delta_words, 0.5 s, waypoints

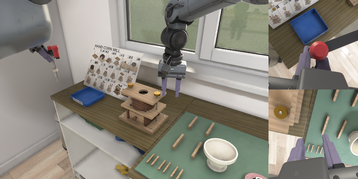R 128 368 633, 1 100 0, 97 -1 -23, 38. L -437 323 929, 57 82 7, 12 0 -99, 15. Base. Camera 1366, -1 49 87, 100 3 0

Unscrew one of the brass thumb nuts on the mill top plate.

R left 42 down 6 away 75 cw 26 L up 1 tipaway 0 close 15 B500500500
